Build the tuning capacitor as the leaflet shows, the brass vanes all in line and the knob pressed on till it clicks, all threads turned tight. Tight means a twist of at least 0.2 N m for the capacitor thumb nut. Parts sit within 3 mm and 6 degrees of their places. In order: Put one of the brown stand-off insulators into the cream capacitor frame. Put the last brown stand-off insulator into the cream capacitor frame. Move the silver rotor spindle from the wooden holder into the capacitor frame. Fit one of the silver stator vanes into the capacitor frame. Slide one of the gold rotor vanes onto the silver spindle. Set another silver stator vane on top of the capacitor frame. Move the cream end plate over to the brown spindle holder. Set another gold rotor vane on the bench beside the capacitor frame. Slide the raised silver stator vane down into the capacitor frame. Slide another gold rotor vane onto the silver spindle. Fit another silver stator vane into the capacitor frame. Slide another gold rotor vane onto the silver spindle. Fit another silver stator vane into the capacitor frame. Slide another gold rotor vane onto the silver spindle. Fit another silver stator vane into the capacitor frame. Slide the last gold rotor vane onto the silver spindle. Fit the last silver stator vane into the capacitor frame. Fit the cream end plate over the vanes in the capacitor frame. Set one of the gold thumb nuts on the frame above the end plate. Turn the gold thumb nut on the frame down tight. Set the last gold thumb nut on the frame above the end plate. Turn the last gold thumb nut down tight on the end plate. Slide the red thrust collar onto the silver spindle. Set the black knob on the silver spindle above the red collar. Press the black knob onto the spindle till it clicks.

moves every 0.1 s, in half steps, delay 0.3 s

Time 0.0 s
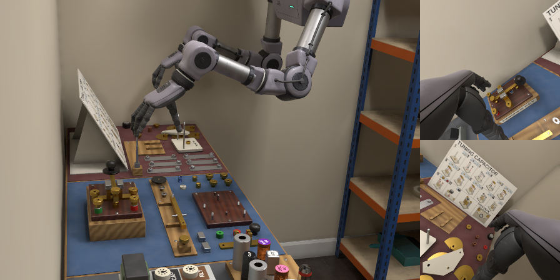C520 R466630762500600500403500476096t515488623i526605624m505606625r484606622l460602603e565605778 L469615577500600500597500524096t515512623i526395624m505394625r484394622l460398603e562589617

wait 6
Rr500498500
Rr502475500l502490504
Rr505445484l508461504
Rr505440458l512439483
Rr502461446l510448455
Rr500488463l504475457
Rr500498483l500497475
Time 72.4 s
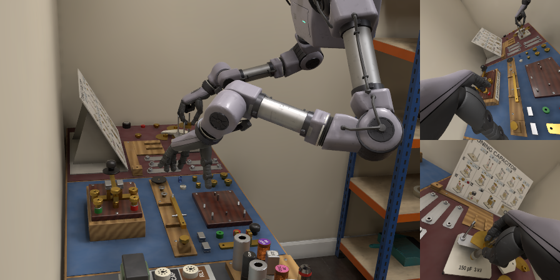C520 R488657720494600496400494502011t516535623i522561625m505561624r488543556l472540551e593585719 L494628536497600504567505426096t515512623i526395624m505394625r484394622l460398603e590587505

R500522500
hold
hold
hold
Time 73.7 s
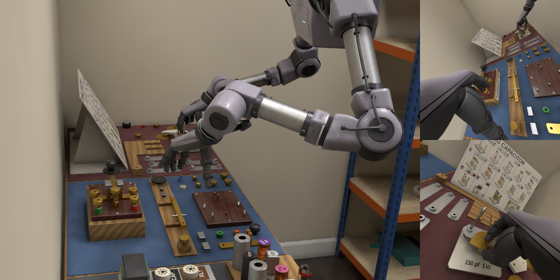C520 R487667720494600496400494499016t516532624i522563625m505563624r488543556l472540551e589591712 L494628536497600504567505426096t515512623i526395624m505394625r484394622l460398603e590587505

Rt499495501m500503501r500499505l501498505
R500498500m500501501r500499505l500499505
R500480500t500496501i500504501m500504501r500499505l500499504
R500452500t500493500i501508500m500507500r500499504
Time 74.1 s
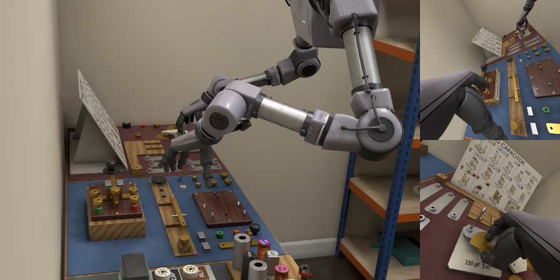C520 R487666720494600496400494499027t515526624i522568625m505568624r488542559l473539554e589591712 L494628536497600504567505426096t515512623i526395624m505394625r484394622l460398603e590587505

R500422502t500493500m500507500r500499503
R500400502l500500501
R507402491500504500500
R520420476500510500500
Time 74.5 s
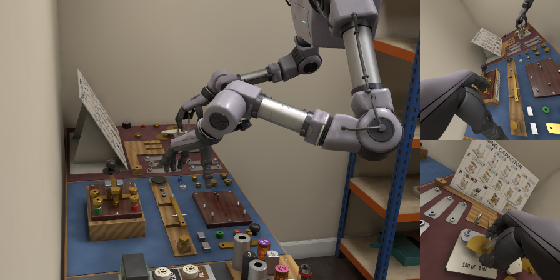C520 R487659720494600496400494499038t515521625i523573625m505573625r489541565l473538559e591588716 L494628536497600504567505426096t515512623i526395624m505394625r484394622l460398603e590587505

R535464457500516500500
R542520448500520500500
R547552442500522500500
R548558444502522500500
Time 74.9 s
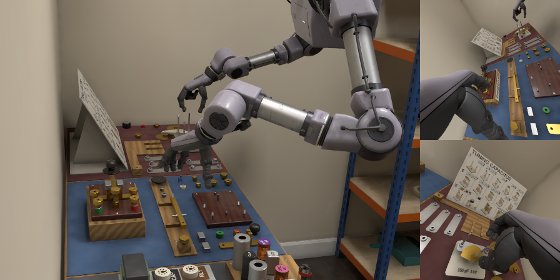C520 R490640717494600497400494504043t515518625i523576625m505576625r489540566l473538560e595574729 L494628536497600504567505426096t515512623i526395624m505394625r484394622l460398603e590587505

R546558448504522498500
R546558446502522498500
R546558444502522500500
R546558446502522500500
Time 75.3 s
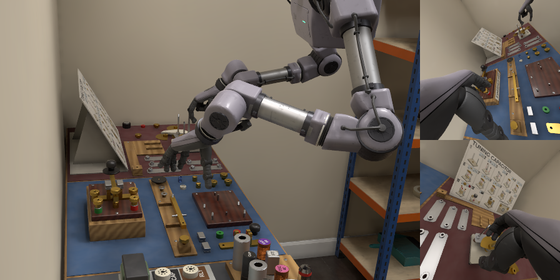C520 R500650705494600499402494520043t515518625i523576625m505576625r489540566l473538560e606587707 L494628536497600504567505426096t515512623i526395624m505394625r484394622l460398603e590588505

R542552450502520498500
R533542461502516498500
R520526476500510500500
hold
